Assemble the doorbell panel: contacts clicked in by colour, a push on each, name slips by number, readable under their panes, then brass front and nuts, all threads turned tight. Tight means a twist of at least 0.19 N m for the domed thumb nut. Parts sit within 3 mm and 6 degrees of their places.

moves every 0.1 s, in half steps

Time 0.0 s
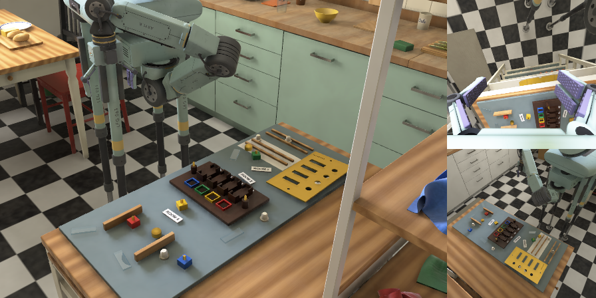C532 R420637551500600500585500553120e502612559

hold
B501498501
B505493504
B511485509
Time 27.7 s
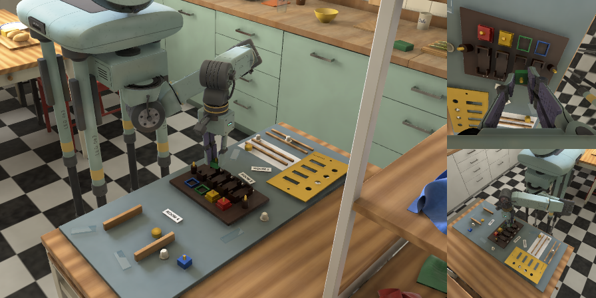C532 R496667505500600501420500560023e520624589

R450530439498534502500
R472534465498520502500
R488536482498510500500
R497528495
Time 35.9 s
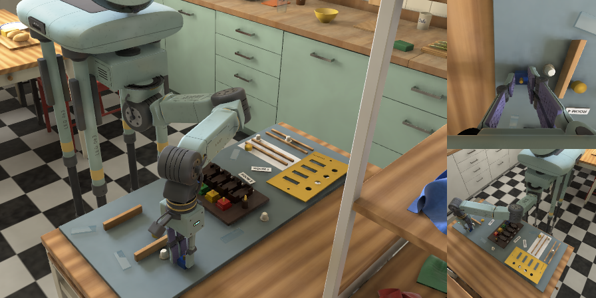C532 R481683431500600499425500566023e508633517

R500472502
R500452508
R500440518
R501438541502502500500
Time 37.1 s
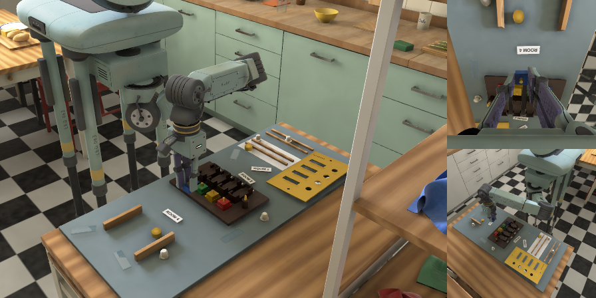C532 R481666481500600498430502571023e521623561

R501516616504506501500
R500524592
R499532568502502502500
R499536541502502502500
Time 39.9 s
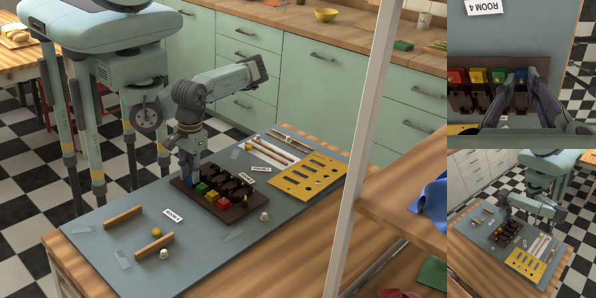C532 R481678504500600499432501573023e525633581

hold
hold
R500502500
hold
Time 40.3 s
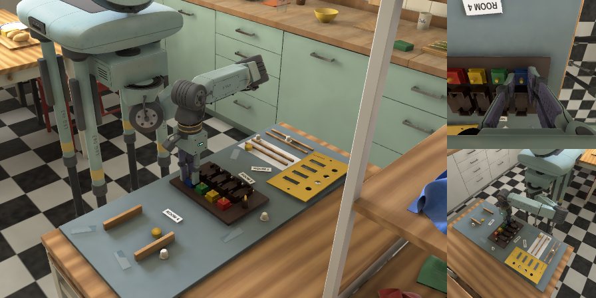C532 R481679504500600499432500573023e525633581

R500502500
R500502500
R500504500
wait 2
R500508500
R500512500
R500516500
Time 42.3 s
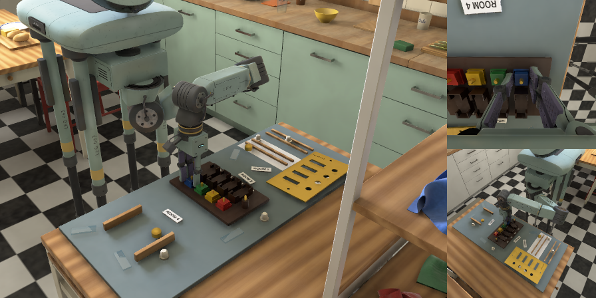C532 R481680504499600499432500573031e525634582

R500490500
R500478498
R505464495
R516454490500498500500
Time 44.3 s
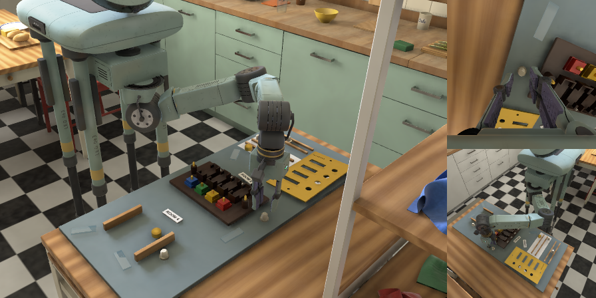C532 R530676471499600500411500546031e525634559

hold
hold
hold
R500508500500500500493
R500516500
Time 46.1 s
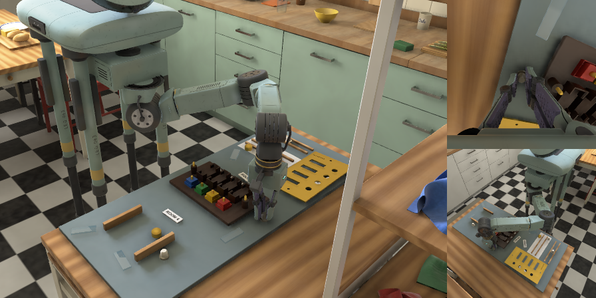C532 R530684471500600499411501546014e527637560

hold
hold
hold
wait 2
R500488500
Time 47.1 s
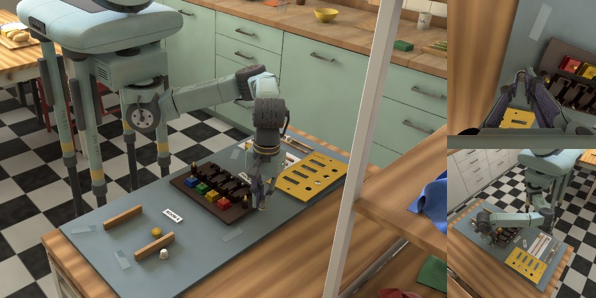C532 R527673472501600500413501549014e525633560

R439444520500524500500
R422466526500530500500
R416490529500532502500
R426508527500528502500
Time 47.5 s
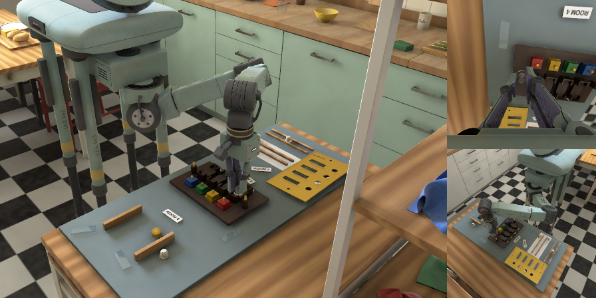C532 R511667477501600499425502567014e524629563

R437518522500524502500
R460522513500516502500
R483520506
R496516501
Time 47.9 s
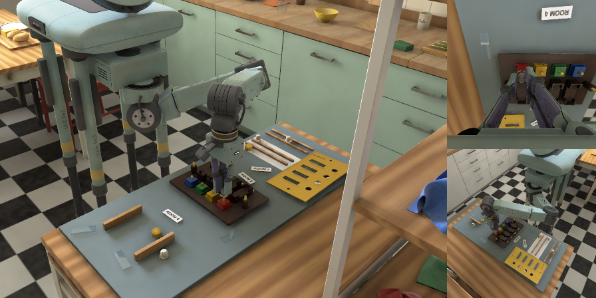C532 R504671480500600499432501573014e525631565

R500510500
R500504500
hold
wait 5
R500502500500502500500
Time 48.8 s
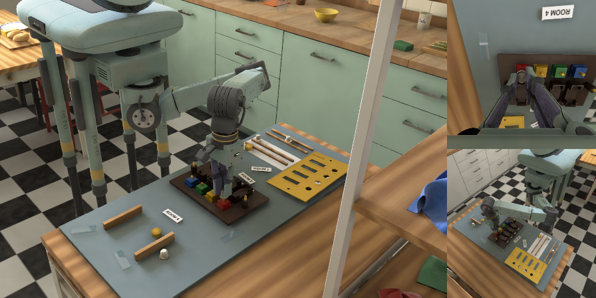C532 R504672480500600499432501573014e525631565

R500506500
R500510498
R500512498
R500514500
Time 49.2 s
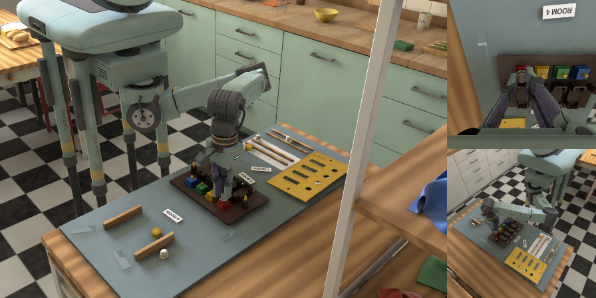C532 R504674479500600499433501574014e525632565

R500512502
R500510500
R500508500
hold
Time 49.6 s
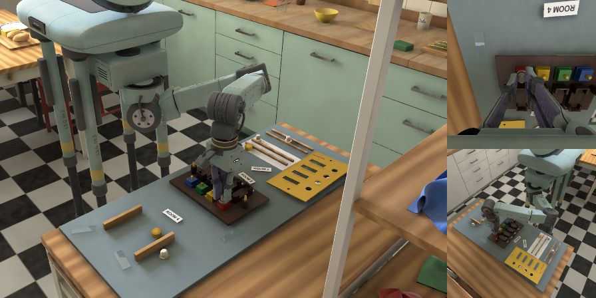C532 R504676479500600499433501574014e526633565

hold
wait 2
R500502500500500500510
R500502500500500500508
hold
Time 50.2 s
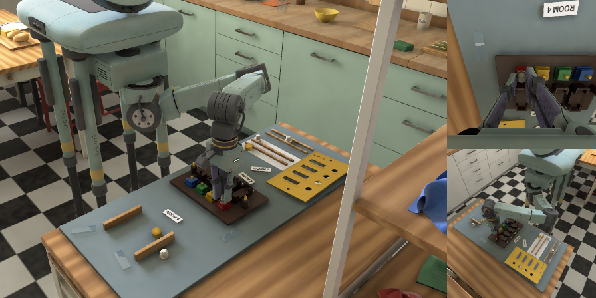C532 R504676480500600499433501574021e526633565

hold
hold
hold
R500492500
R500486498
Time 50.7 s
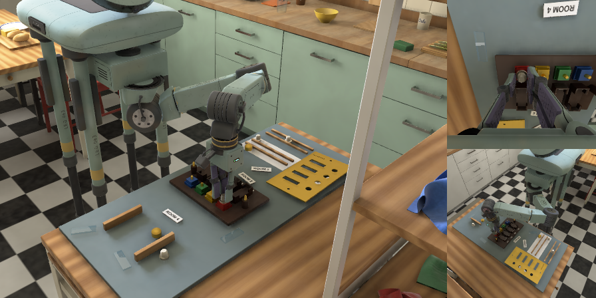C532 R504675479500600499432501574022e526633565

R495476495
R489470486502500500510
R475468469
R458470448
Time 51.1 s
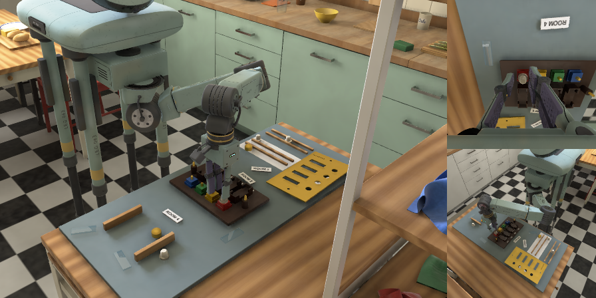C532 R500669475500600500432500574032e524630561

R441480429
R430492417
R424498406
R421500403
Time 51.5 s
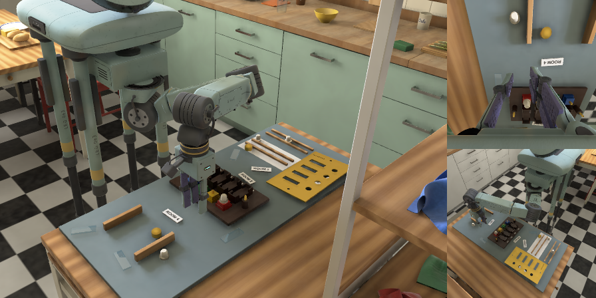C532 R485667456500600500432500574032e518626541

R424506406
R430514415
R444522432
R458528448
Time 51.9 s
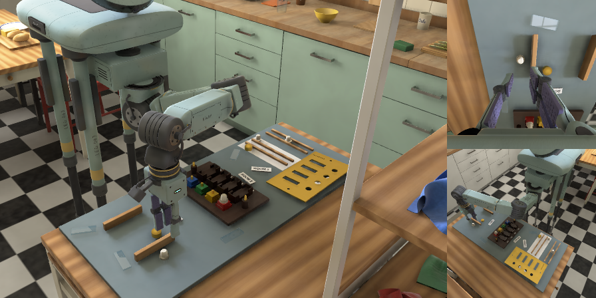C532 R471670440500600501432500574032e508626521

R477532468
R491532486
R500524498
R500514500
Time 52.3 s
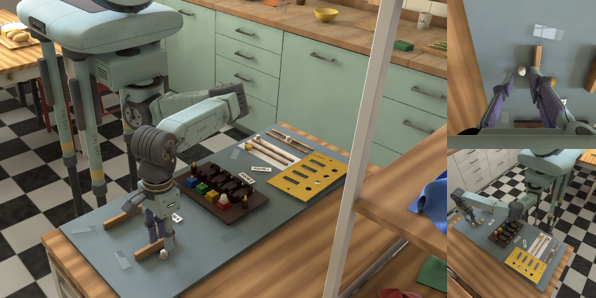C532 R469676437500600500432500574032e506629517

hold
R500502500
hold
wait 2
R500504500500500502489
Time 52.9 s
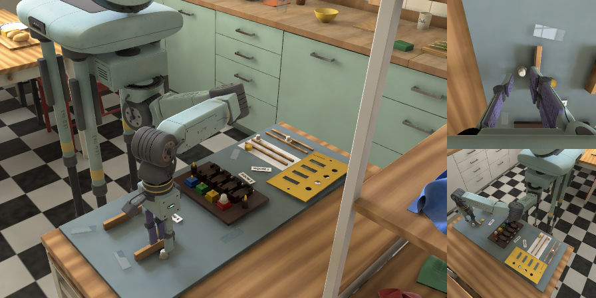C532 R469676437500600500432500574032e506629517

R500510502
R500518502
R500522502
R500524500
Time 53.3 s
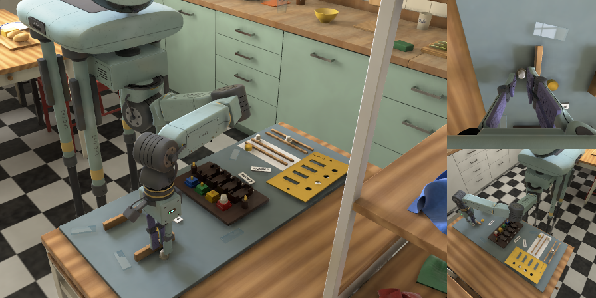C532 R469680437500600500432500574021e507631518

R500522500
R500518500500498500500
R500514500
hold
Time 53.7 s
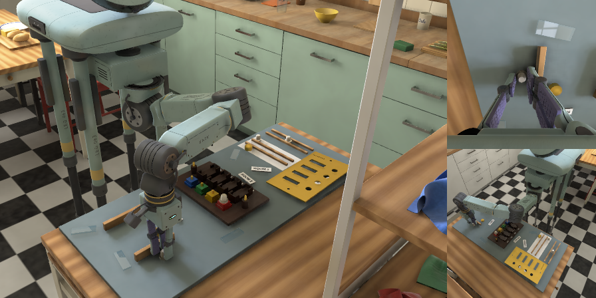C532 R469684437500600500432500573021e508632517

R500502500
R500500500500500500487
hold
hold
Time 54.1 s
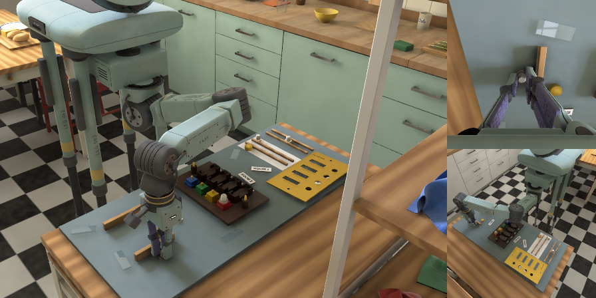C532 R469684437500600500432500573015e508632517

hold
hold
hold
hold
hold
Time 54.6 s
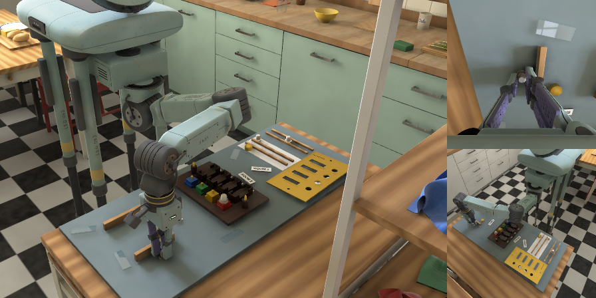C532 R469684437500600500432500573014e508632517

R500486500
R500472502
R504452507
R510440516
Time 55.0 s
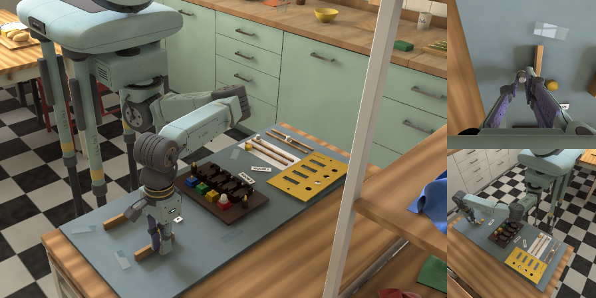C532 R469678437500600500432500573014e508630518

R520436536
R532444561
R547462584
R555482600
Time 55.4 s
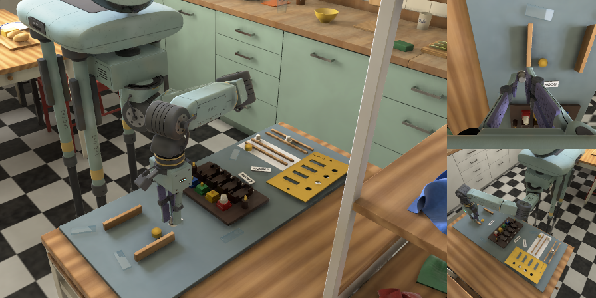C532 R476666449500600499432501573014e512624530

R561494611
R564500615
R559506610
R555510602
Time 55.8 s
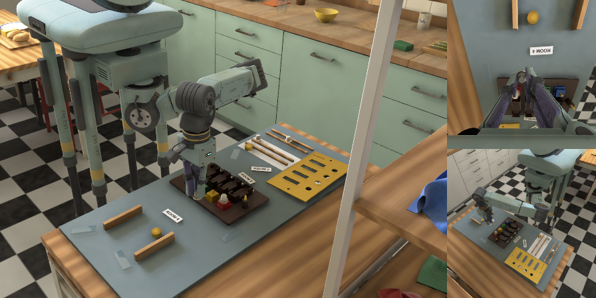C532 R489666473500600499432501573014e522626555

R545514584
R534518562
R520522536
R510522516
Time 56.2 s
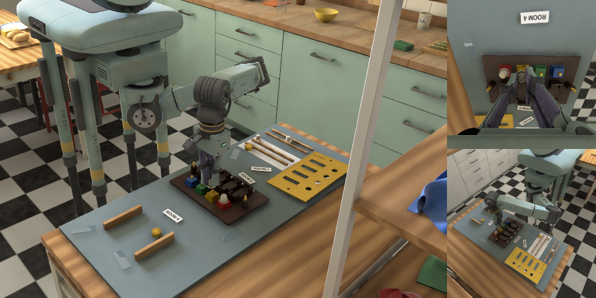C532 R496669487500600499432500573014e525630570

R503516503
R500510500
hold
hold
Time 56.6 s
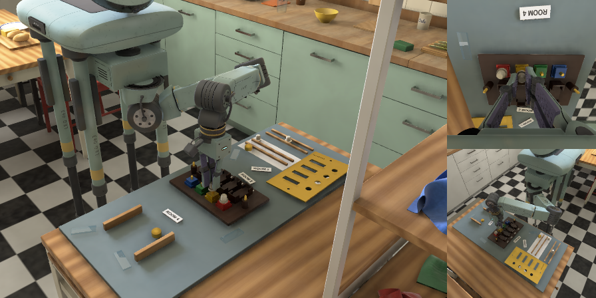C532 R496672487500600500432500573014e525631570

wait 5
R500502500
R500506500
R500510502
R500512502
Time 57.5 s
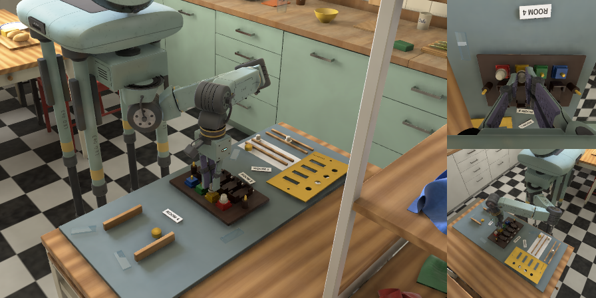C532 R496673488500600500432500573014e525632571

R500512500
R500512500
R500510500
R500506500
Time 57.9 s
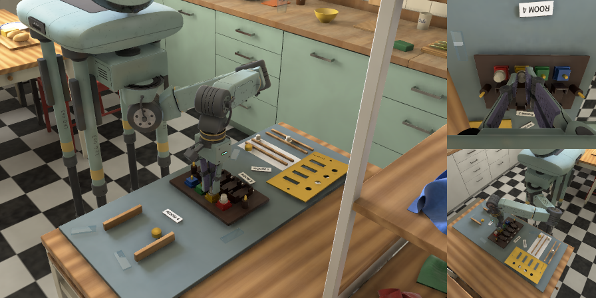C532 R496676488500600500432500573014e526633571

R500504500
hold
hold
R500502500500500500510
R500502500500500500508
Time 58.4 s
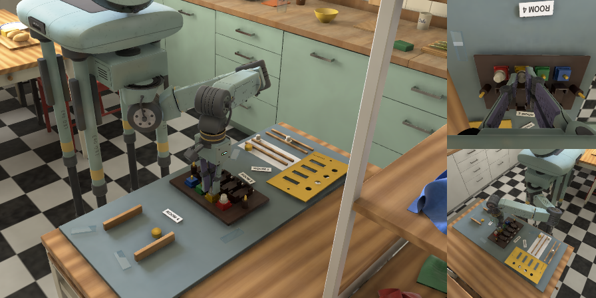C532 R496676488500600500432500573015e526633571

hold
hold
hold
hold
R500492500
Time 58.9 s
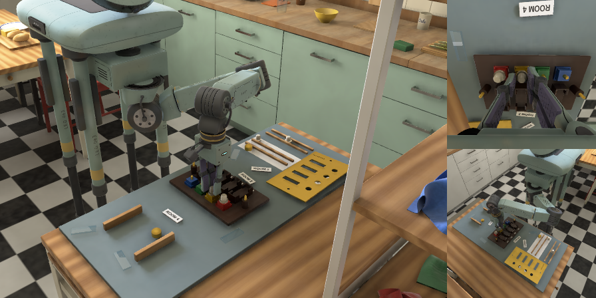C532 R496676488500600500432500573022e526633571

R500484500
R503474505500498500500
R508468517502494500510
R517468539502486500500
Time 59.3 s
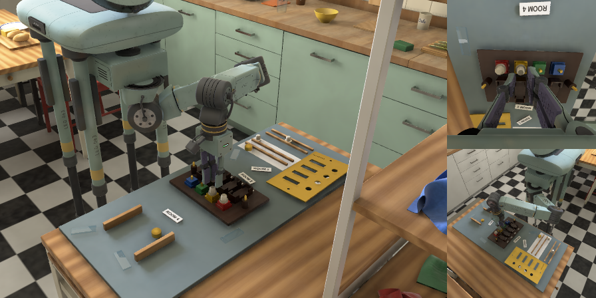C532 R497670490500600500430500571025e525631572

R526472560500478500500
R539482586500470500500
R548492606500464502500
R557498627500456502500
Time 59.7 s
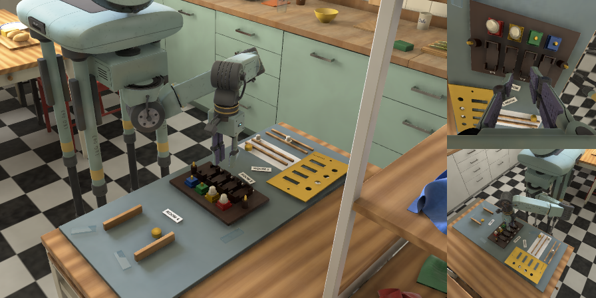C532 R506667510499600499415500553032e522631591

R559500637500452500500e441500650
R563500646502448500500e421494651
R563500648502446500500e404488638
R562502642502450502500e399488617
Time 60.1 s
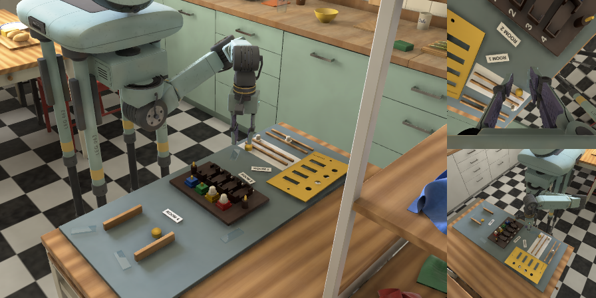C532 R519667541500600499401500517032e506631623

R561502636502452500500e407500596
R553504621502456500500e423508570
R548510604502462500500e425490551
R539520584502470500500e437488539
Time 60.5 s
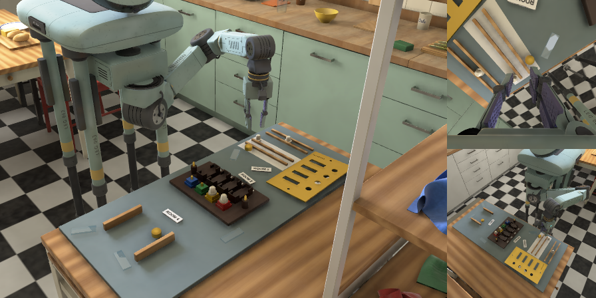C532 R530668565500600499401499486032e488631640

R528528563502478500500e459502528
R517532539502488500500
R508532517502494500500
R503524503
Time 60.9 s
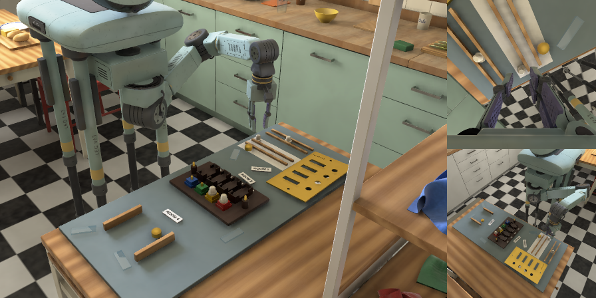C532 R533675572499600500403499478032e482633644

R502516500
R500508500
hold
hold
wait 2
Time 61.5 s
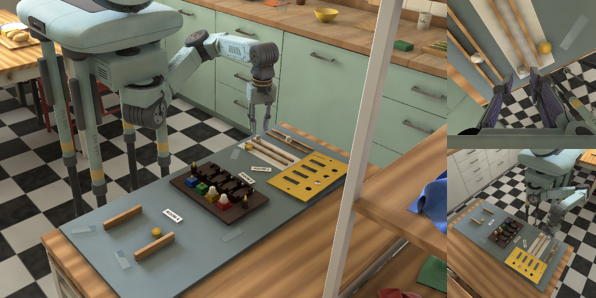C532 R533676572500600500402500478032e482634644

R500506498500500500492
R500516498
R500526498
R500530500
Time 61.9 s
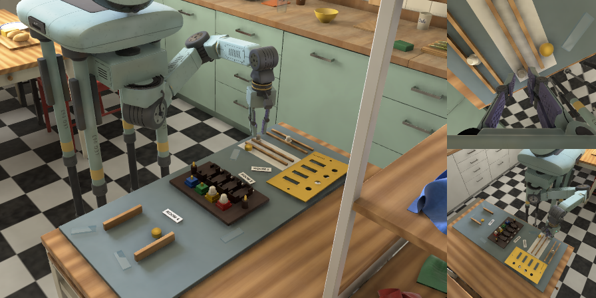C532 R533680572500600500402500478024e482635645

R500526500
R500520500
hold
hold
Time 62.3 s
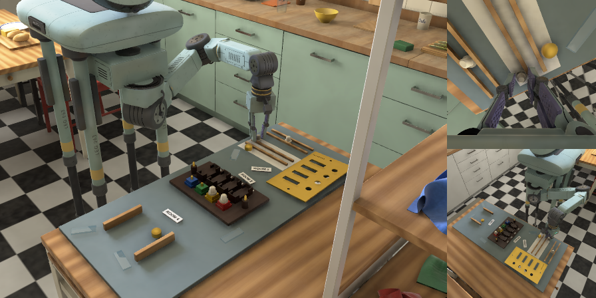C532 R533684572500600500402500478024e482637645

R500500500
R500500500500500498484
hold
hold
hold
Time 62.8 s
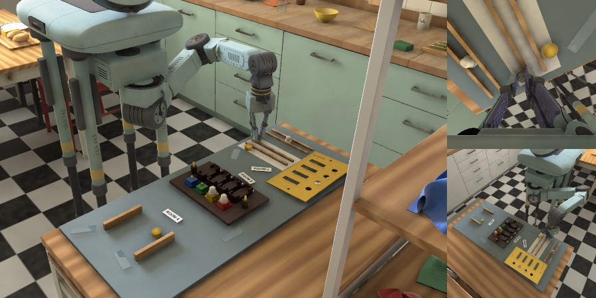C532 R533684572500600500402500478015e482637645

hold
hold
hold
hold
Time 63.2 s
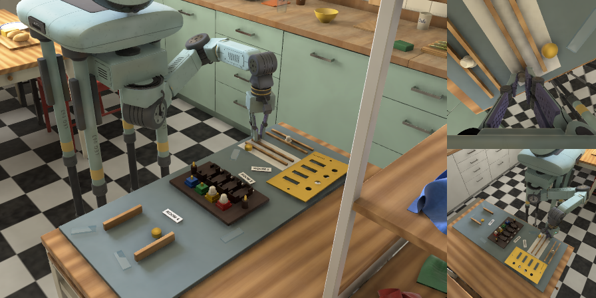C532 R533684572500600500402500478014e482637645

R500488500
R500472498
R497452495500502500500
R491438486500506502500
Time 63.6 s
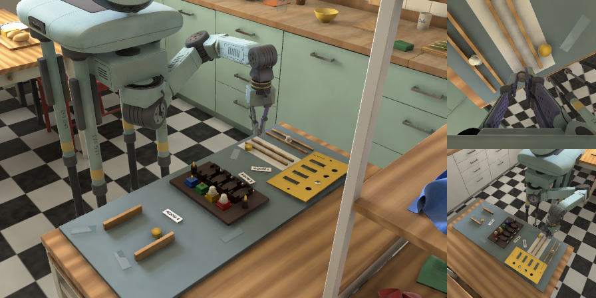C532 R532676571500600500402500479014e482635644

R480438465500514502500
R468444446500522500500
R454462422500530500500
R444482406500538502500
